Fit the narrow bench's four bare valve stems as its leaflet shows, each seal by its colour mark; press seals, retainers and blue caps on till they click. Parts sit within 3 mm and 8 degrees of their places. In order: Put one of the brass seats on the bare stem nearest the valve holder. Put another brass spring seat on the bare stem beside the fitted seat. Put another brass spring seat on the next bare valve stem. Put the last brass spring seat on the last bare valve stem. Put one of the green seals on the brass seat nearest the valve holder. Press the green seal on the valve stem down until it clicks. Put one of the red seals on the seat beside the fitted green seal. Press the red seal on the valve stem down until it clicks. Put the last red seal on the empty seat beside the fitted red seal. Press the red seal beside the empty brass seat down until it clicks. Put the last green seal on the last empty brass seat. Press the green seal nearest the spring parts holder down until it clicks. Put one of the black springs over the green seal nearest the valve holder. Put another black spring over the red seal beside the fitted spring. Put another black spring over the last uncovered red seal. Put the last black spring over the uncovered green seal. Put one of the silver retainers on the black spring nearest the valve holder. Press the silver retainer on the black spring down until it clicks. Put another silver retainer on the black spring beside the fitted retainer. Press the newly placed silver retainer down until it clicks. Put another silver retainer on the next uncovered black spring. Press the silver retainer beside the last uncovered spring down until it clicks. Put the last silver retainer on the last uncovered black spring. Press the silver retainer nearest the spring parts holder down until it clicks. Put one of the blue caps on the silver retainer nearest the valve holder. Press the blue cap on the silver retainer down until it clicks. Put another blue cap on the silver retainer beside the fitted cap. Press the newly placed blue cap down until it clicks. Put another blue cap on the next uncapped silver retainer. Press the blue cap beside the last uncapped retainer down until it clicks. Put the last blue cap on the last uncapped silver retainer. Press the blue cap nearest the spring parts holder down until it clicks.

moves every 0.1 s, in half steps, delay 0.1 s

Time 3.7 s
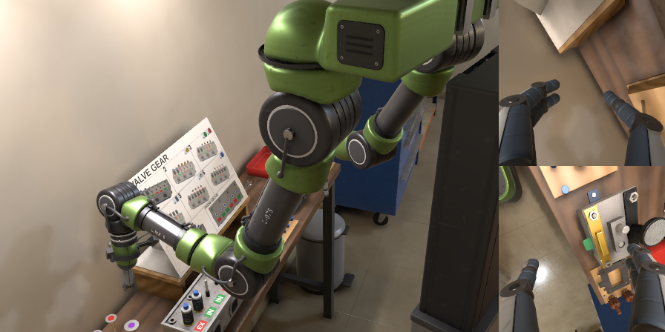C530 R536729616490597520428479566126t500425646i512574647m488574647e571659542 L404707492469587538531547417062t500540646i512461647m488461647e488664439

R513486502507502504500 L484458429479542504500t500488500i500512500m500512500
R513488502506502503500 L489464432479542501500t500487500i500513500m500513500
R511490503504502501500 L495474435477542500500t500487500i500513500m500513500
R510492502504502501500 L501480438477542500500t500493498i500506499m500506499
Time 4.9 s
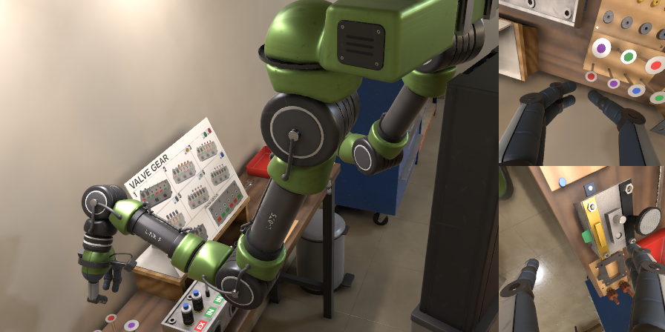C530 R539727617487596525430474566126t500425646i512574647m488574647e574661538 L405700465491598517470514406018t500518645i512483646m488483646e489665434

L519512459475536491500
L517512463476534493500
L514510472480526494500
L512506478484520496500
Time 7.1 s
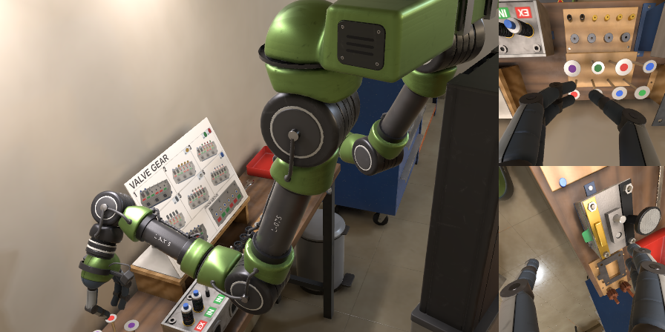C530 R539726617487596525430474566126t500425646i512574647m488574647e574661538 L409702456500600500446500416019t500519645i512483646m488483646e493667432

L501498499 B502482499
B502473498
B503464498
B504456497
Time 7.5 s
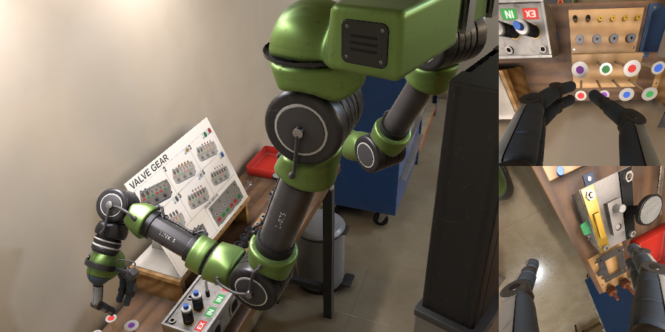C530 R543726622488596526430473566126t500425646i512574647m488574647e578661543 L412703461500600500446500416019t500519645i512483646m488483646e497667438

B505449496
B505444495
B505440496
B505437496
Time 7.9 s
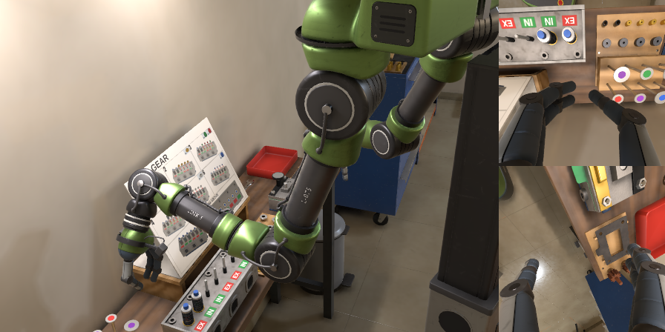C530 R558726639488596525431474567126t500425646i512574647m488574647e592661560 L426702480500600500445500417019t500519645i512483646m488483646e510667455

B505434495
B506432495
B506433495
B506434495
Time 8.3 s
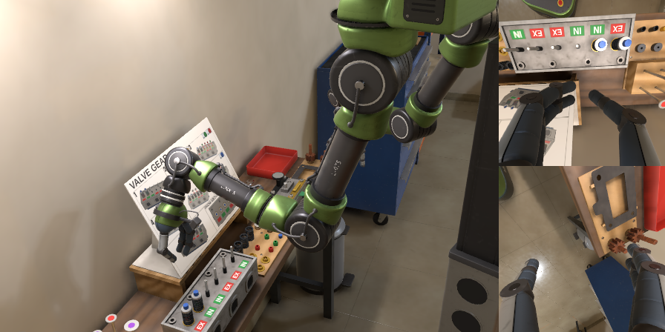C530 R578726661488596526431473568126t500425646i512574647m488574647e611661581 L443702504500600500444500417019t500519645i512483646m488483646e527667478

B505437495
B505441496
B505447497
B504453497
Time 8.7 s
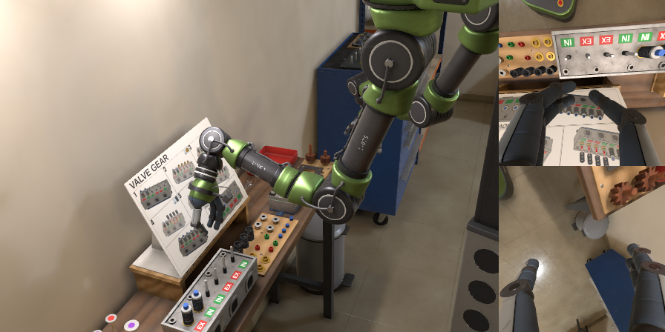C530 R598727683488596525432474569126t500425646i512574647m488574647e630661602 L461702528500600499443499418019t500519645i512483646m488483646e544667500

B503460497
B503467497
B503476498
B502485499
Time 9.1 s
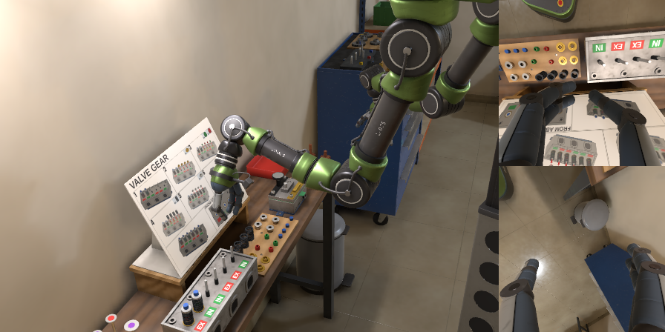C530 R611727697488596526433473569126t500425646i512574647m488574647e642661616 L473702542499600499442499419019t500519645i512483646m488483646e556667514

hold
hold
R498496493
hold
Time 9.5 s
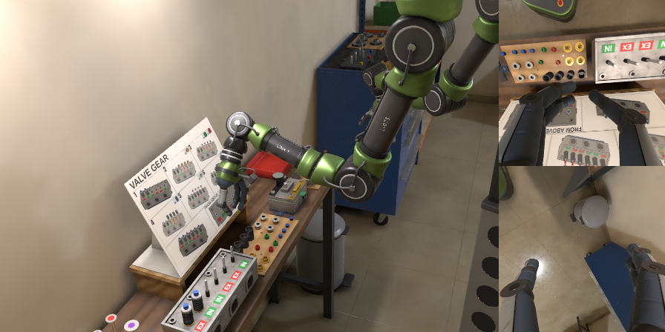C530 R613727700489596526433474570126t500425646i512574647m488574647e644661619 L475702546500600499442499419019t500519645i512483646m488483646e558667517

hold
hold
L507496501500502500500
L510498501500506500500
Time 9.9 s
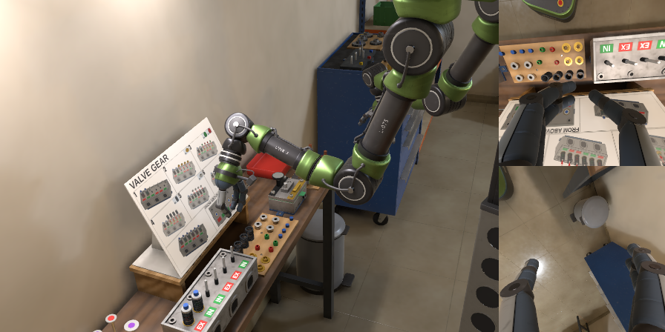C530 R613726699489596526433474569126t500425646i512574647m488574647e644661619 L475702545500600500442500419019t500519645i512483646m488483646e558667517

L517518499500514500500
L527542500500522500500
L540572501499530501500
L551592504499538501500
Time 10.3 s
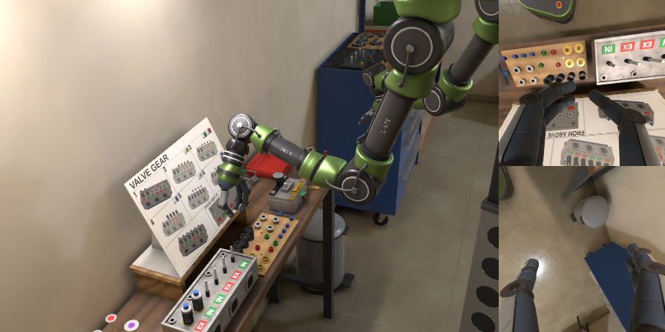C530 R613726699489596526433474569126t500425646i512574647m488574647e644661619 L477704546500600500437500422019t500519645i512483646m488483646e561668516

L558606505499544501500
L563614506500546503500
L564616505500548503500
L561616505500546503500
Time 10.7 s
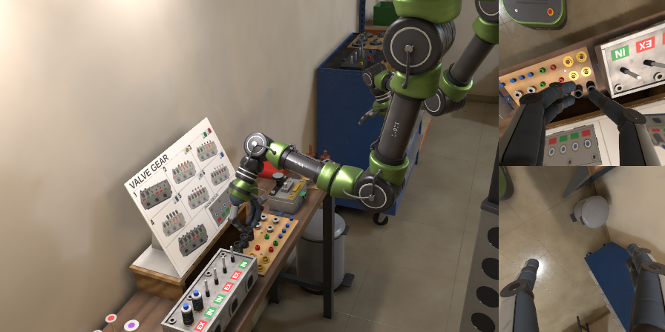C530 R613726699489596526433474569126t500425646i512574647m488574647e644661619 L485719546499600499422498437019t500519645i512483646m488483646e571670511

L554606503499542501500
L545594504500534500500
L531574502500522500500
L518552501501512501500
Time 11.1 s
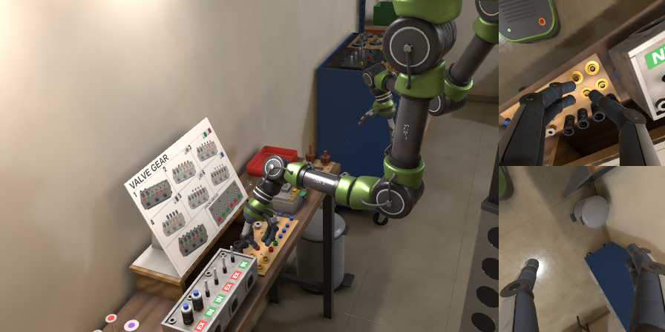C530 R613726699489596526433473569126t500425646i512574647m488574647e644661619 L493737547498600498410497457019t500519645i512483646m488483646e580671505

L510530498501506501500
L504514498
hold
hold
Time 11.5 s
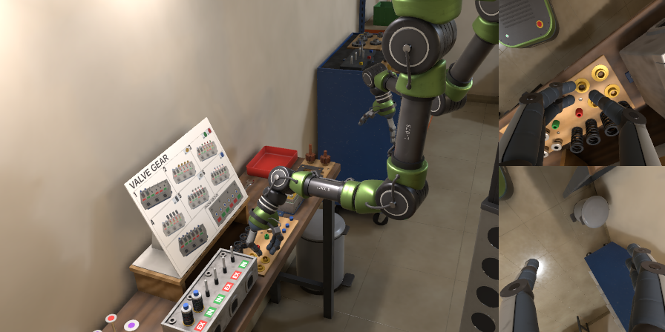C530 R613727699489596526433474569126t500425646i512574647m488574647e644661619 L495743548497600499408497462019t500519645i512483646m488483646e581672504

L500500497
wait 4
L499500499
hold
hold
hold
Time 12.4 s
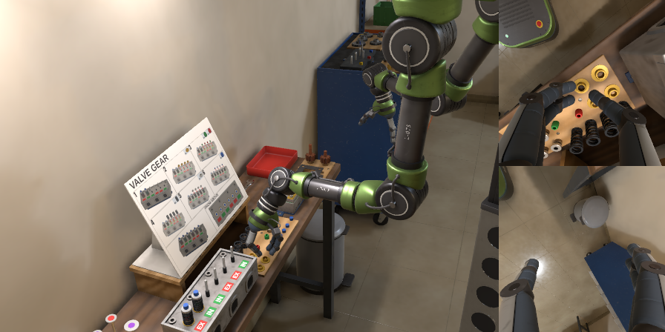C530 R613726699489596526433474569126t500425646i512574647m488574647e644661619 L495744547497600499407497462019t500519645i512483646m488483646e581671504

L500504497
L500512497
L499522499
L499532499
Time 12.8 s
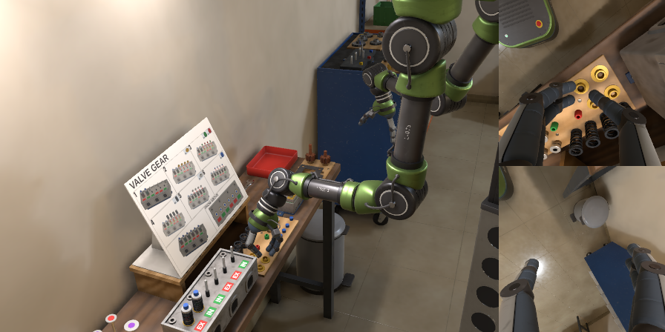C530 R613726699489596526433474569126t500425646i512574647m488574647e644661619 L495745547497600499407497462019t500519645i512483646m488483646e581671504

L499532499
L500528497
hold
L501508499
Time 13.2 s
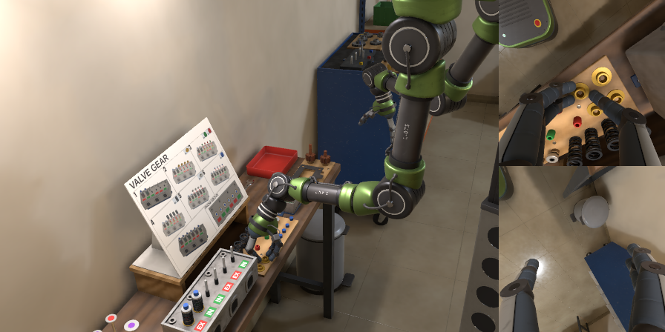C530 R613727699489596526433474569126t500425646i512574647m488574647e644661619 L495749547497600499407497462019t500519645i512483646m488483646e580671505

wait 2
Lm500499501
Li500499501
Lt500496500i500503501m500503501
L501504499t500495500i500504501m500504501
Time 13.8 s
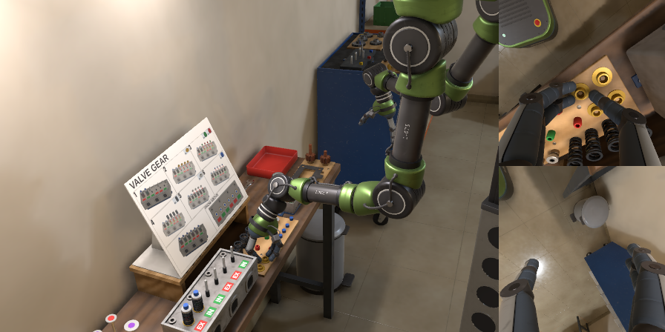C530 R613727699489596526433473569126t500425646i512574647m488574647e644661619 L495750547497600499407497462019t500519645i512483646m488483646e580671505

Lt500495500
L500504497t500495500i500505500m500505500
Lt500500499i500503500m500506500
Lt500496498i500504498m500504498
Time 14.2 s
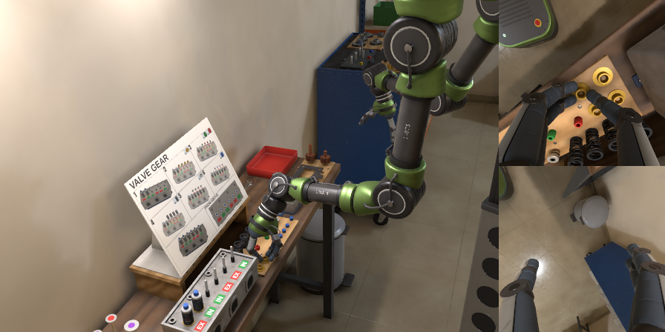C530 R613727699489596526433473569126t500425646i512574647m488574647e644661619 L495749548498600499407497462013t500515646i512485647m488485647e580671505

Lt500490495i500508496m500508496
Lt500484493i500512495m500512495
Lt500484493i500513495m500513495
L503494497
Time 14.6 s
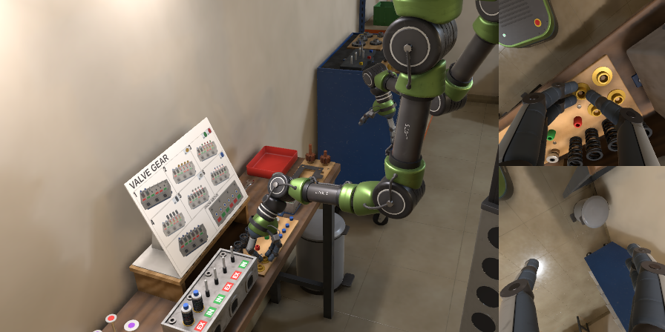C530 R613727699489596526433473569126t500425646i512574647m488574647e644661619 L495749548498600499407497462011t500514644i512486647m488486647e580671505

L503480497
L501452496
L495424493
L485400475
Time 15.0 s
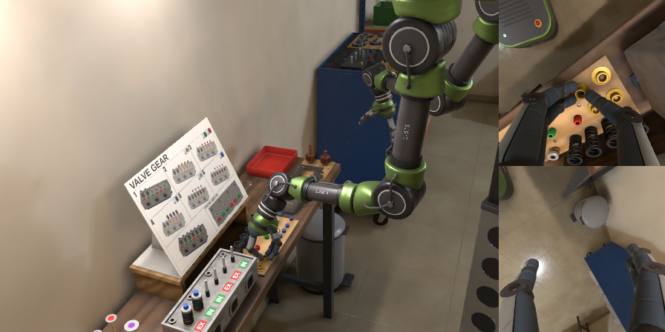C530 R613727699489596526433474569126t500425646i512574647m488574647e644661619 L495747547497600499407497462011t500513644i512485647m488485647e580672505

L470388456
L455388434
L444394419
L438400408
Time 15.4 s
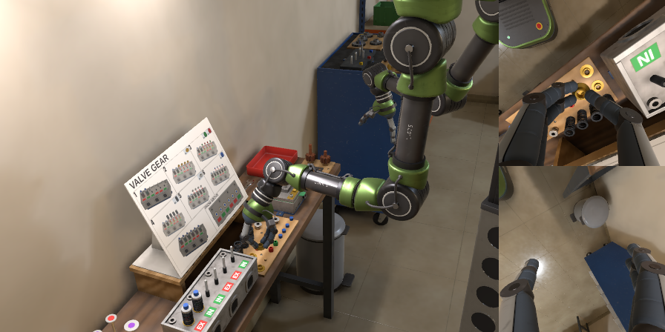C530 R613726699489596526433473569126t500425646i512574647m488574647e644661619 L491731542497600499407497462011t500513644i512485647m488485647e582672503

L432408402
L426428394
L422450387
L419472379
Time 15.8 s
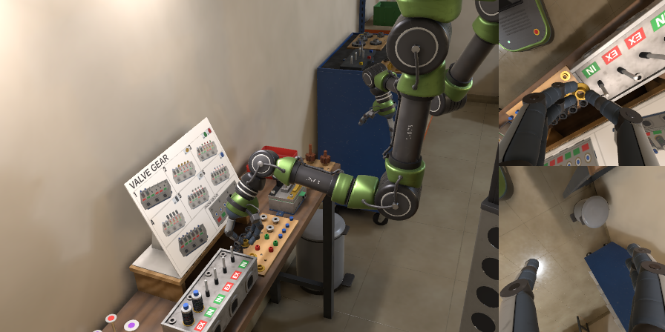C530 R613726699489596526433474569126t500425646i512574647m488574647e644661619 L481717528498600499407497462011t500513644i512485647m488485647e579671504

L416486376
L417494377
L420498383
L431498398
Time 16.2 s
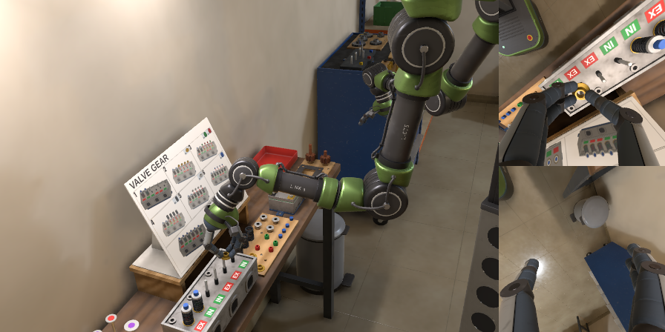C530 R613726699489596526433473569126t500425646i512574647m488574647e644661619 L468714510498600499407498462011t500513644i512485647m488485647e570671505

L444500416
L462504443
L480512465
hold
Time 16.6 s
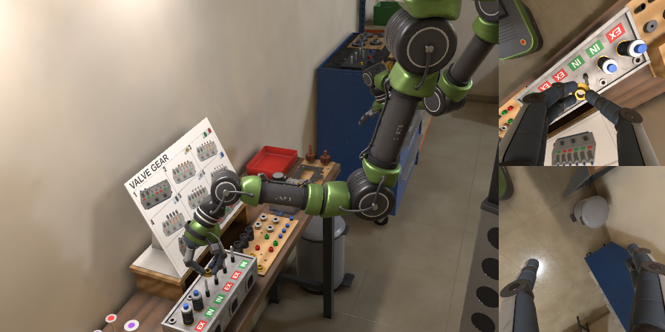C530 R613726699489596526433474569126t500425646i512574647m488574647e644661619 L458714496498600499407498462011t500513644i512485647m488485647e561669503

hold
hold
L501500499
hold
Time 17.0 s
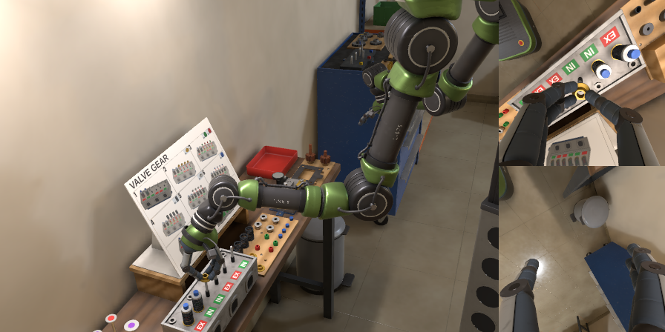C530 R613726699489596526433474569126t500425646i512574647m488574647e644661619 L456715494497600499407497462011t500513644i512485647m488485647e560669502

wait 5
L503498500
hold
hold
L500500500502500491500
L497506500506500484500
L497520500508500483500
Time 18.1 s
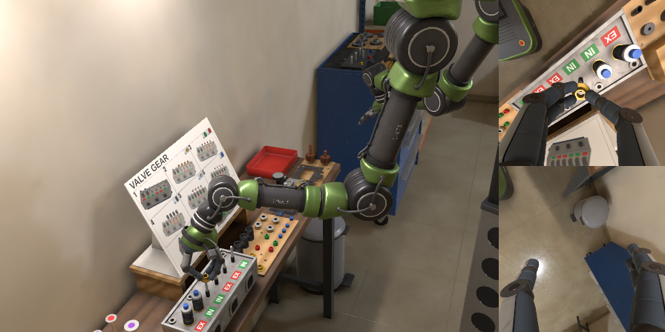C530 R613726699489596526433473569126t500425646i512574647m488574647e644661619 L456716494499600499407499462011t500513644i512485647m488485647e560669502

L500538500
L501556499
L504568498
L504566498
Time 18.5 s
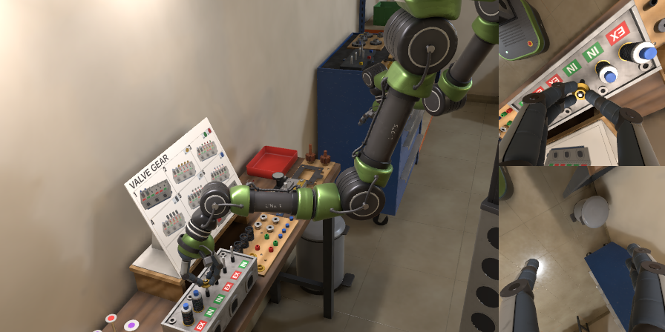C530 R613726699489596526433474569126t500425646i512574647m488574647e644661619 L456722494506600502408506462011t500513644i512485647m488485647e556667502

L503554500
L503534500
hold
hold
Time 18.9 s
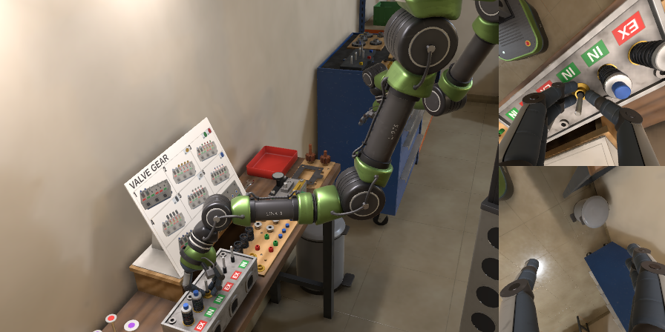C530 R613726699489596526433474569126t500425646i512574647m488574647e644661619 L456730494506600502408506462011t500513644i512485647m488485647e556667502

L501500499
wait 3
Lt500490496i500510496m500510496
Lt500499499i500503498m500503498
Lt500505501i500498499m500498499
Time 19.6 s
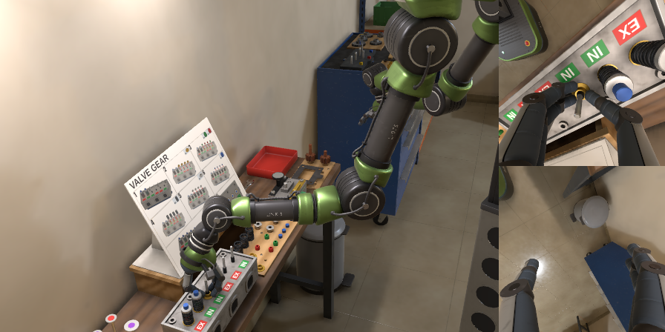C530 R613726699489596526433474569126t500425646i512574647m488574647e644661619 L456730494506600502408506462011t500513644i512485647m488485647e556667502

Lt500506502i500497500m500497500
Lt500506501i500496500
L503496500t500503500i500498500m500498500
L503488500t500502500i500499500
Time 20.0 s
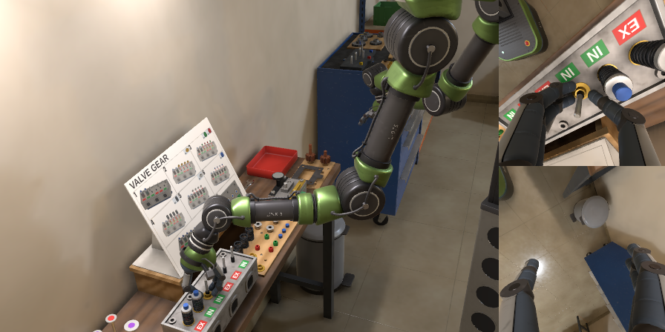C530 R613726699489596526433474569126t500425646i512574647m488574647e644661619 L456730494506600502408506462019t500518645i512483647m488483647e556667502

L503474500
L501448499t500499500
L504422501
L516402518499504501500
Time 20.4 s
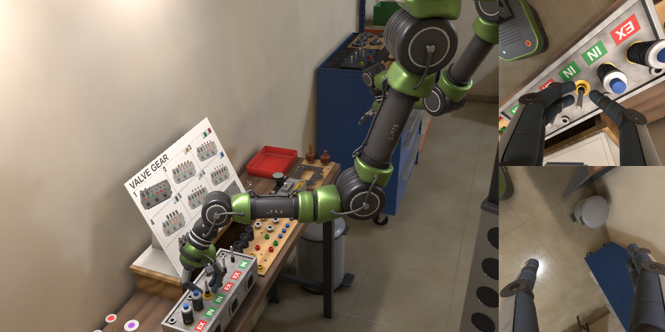C530 R613726699489596526433474569126t500425646i512574647m488574647e644661619 L456726494506600502408506462020t500519645i512482646m488482646e556668502

L533398538499510501500
L555422567499516504500
L572450591499522504500
L588478608499526504500
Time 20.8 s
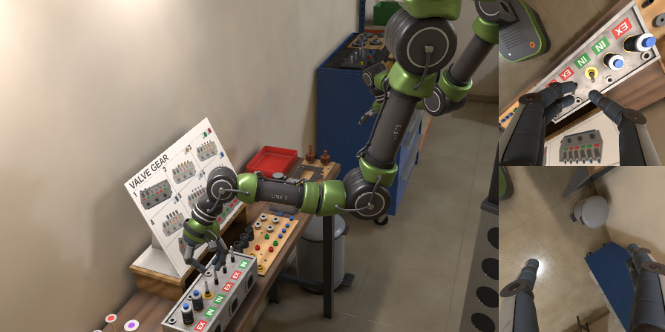C530 R613726699489596526433474569126t500425646i512574647m488574647e644661619 L461712501504600501406504467019t500518645i512482646m488482646e560669503

L592494615500530506500
L594514617500530506500
L592532612500528506500
L583556604500526506500
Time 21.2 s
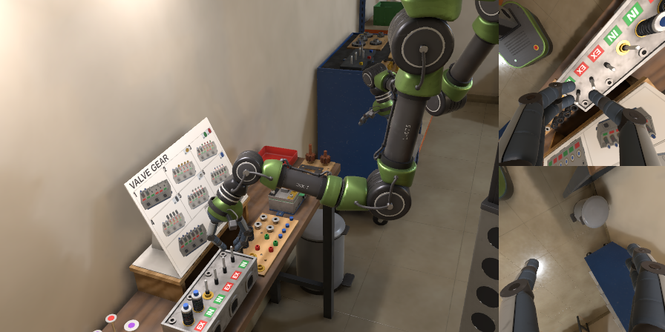C530 R613726699489596526433474569126t500425646i512574647m488574647e644661619 L475711518501600500402501482019t500518645i512482646m488482646e573671504

L576580592500524506500
L565602579502522504500
L555616567500518503500
L542618549501512501500
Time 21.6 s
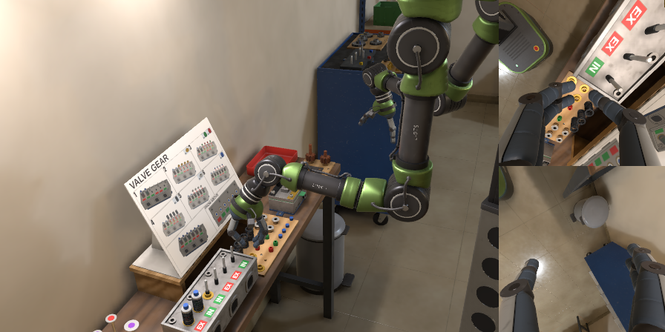C530 R613726699489596526433474569126t500425646i512574647m488574647e644661619 L486724533498600499400498495019t500518645i512482646m488482646e584672502

L528610531501508501500
L515588516
L509562508
L504536501
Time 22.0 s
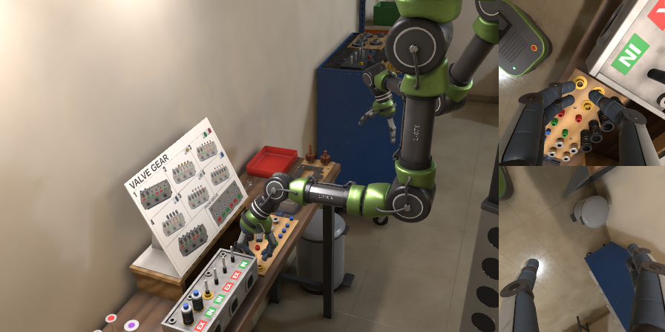C530 R613726699489596526433474569126t500425646i512574647m488574647e644661619 L490740538498600499400498499019t500518645i512482646m488482646e586671501

hold
hold
hold
L501500499
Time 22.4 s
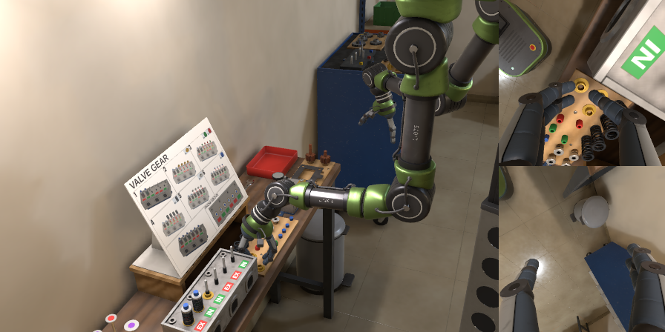C530 R613726699489596526433473569126t500425646i512574647m488574647e644661619 L491744539497600500400497499019t500518645i512482646m488482646e586671501

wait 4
L499498499
hold
hold
hold
L501506499
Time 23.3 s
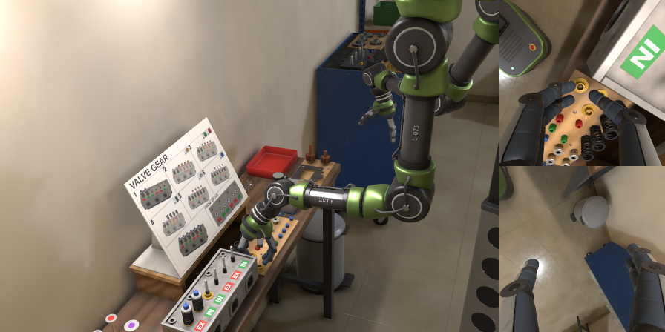C530 R613726699489596526433474569126t500425646i512574647m488574647e644661619 L490744539497600500400497499019t500518645i512482646m488482646e586671501

L501512499
L501524499
L500530497
L500532497
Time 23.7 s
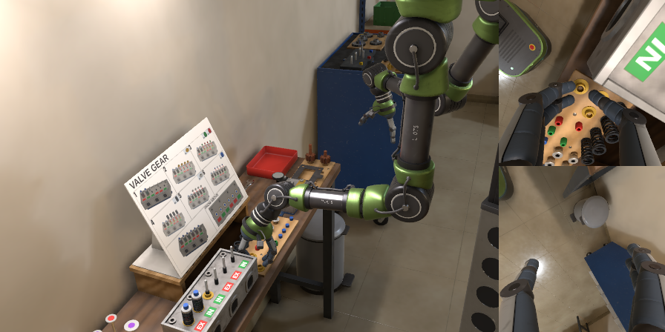C530 R613726699489596526433474569126t500425646i512574647m488574647e644661619 L490746539497600500400497499019t500518645i512482646m488482646e585671502

L500526497
L501516499
hold
hold
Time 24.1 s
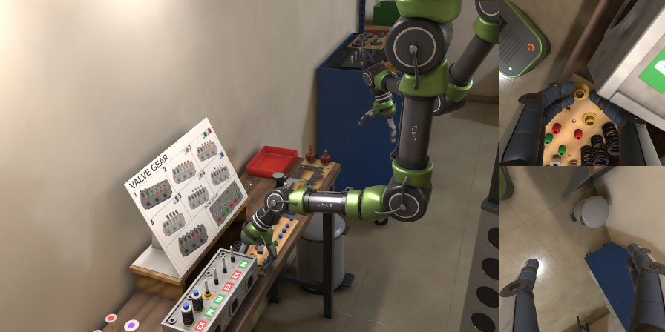C530 R613726699489596526433474569126t500425646i512574647m488574647e644661619 L490749539498600500400498499019t500518645i512482646m488482646e584672502

hold
Lm500500501
hold
Lt500497501i500503501m500503501
Lt500496500i500504500m500504500
Lt500495500i500504500m500505500
Lt500495500i500505500m500505500
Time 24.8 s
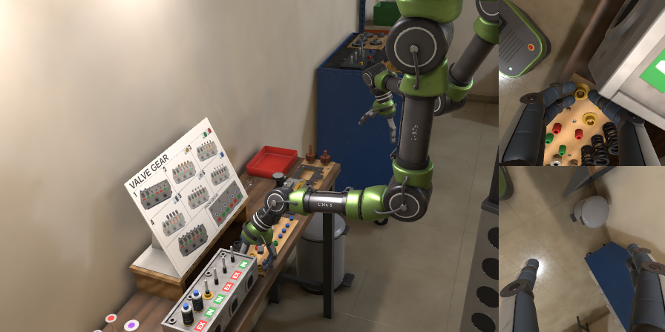C530 R613726699489596526433473569126t500425646i512574647m488574647e644661619 L490749539498600500400498499015t500516646i512484647m488484647e584672502

Lt500497499i500502499m500502499
Lt500492496i500507497m500507497
Lt500486493i500511495m500511495
Lt500485493i500513495m500513495
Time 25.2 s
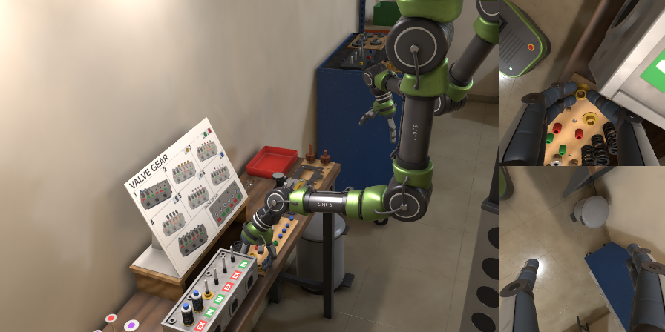C530 R613727699489596526433473569126t500425646i512574647m488574647e644661619 L490749539498600500400498499013t500515645i512485647m488485647e584672502

L500502497
L500494497
L500482497
L501456499
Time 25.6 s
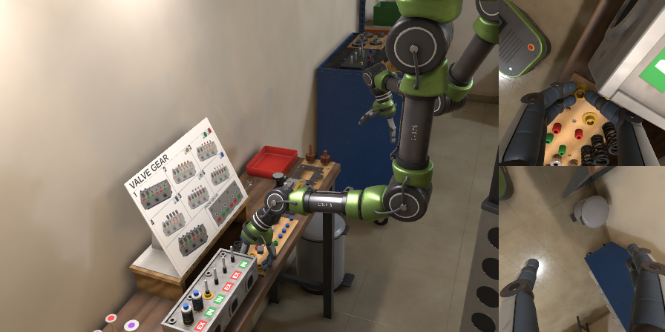C530 R613727699489596526433473569126t500425646i512574647m488574647e644661619 L490749539498600500400498499011t500512644i512484647m488485647e584672502

L501428499
L500400494
L494382489500498500500
L481374474500492500500
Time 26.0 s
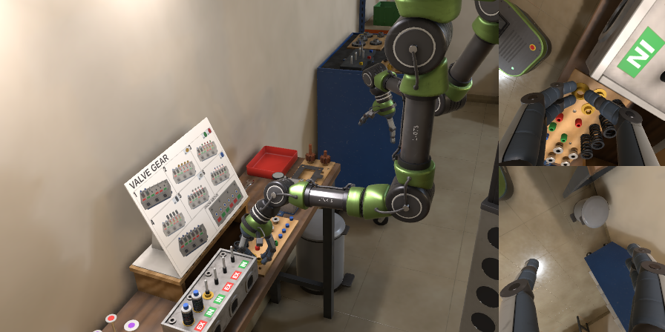C530 R613726699489596526433474569126t500425646i512574647m488574647e644661619 L490741539497600500400497499010t500512644i512484647m488485647e586671501

L466378458500486497500
L447390437500480494500
L433408422501476493500
L423428407501470493500
